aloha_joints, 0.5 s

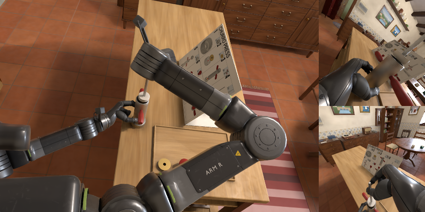R joints 125 68 -103 124 61 -91 131, 475 -335 350, 55 24 -80, 39 -92 -1, 0, tips 15 34 125, 16 54 126, 6 45 63, -10 43 56, -22 42 51. L joints 43 -12 -70 55 -6 -6 125, 476 -323 64, -8 -97 -23, -100 8 0, 43, tips 15 -17 124, 24 -75 125, 6 -75 125, -10 -42 56, -22 -42 51. Torso joints 340. Base. Camera -114 -191 888, 59 -21 -78, -13 -98 17
[0.757, -0.207, -1.218, 0.963, -0.107, -0.104, 2.175, 0.45, 0.015, -0.017, 0.124, 0.024, -0.075, 0.125, 0.006, -0.075, 0.125, -0.010, -0.042, 0.056, -0.022, -0.042, 0.051, 2.189, 1.195, -1.805, 2.159, 1.067, -1.590, 2.286, 0.00, 0.015, 0.034, 0.125, 0.016, 0.054, 0.126, 0.006, 0.045, 0.063, -0.010, 0.043, 0.056, -0.022, 0.042, 0.051, 0.340, 0.000, 0.000, 0.000]

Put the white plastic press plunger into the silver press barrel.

[0.757, -0.208, -1.218, 0.962, -0.107, -0.104, 2.175, 0.29, 0.019, -0.062, 0.107, 0.021, -0.050, 0.118, 0.005, -0.051, 0.116, -0.010, -0.042, 0.056, -0.021, -0.041, 0.052, 2.170, 1.207, -1.812, 2.169, 1.046, -1.577, 2.293, 0.00, 0.016, 0.043, 0.122, 0.018, 0.045, 0.122, 0.006, 0.045, 0.063, -0.011, 0.042, 0.056, -0.022, 0.042, 0.050, 0.340, 0.000, 0.000, 0.000]
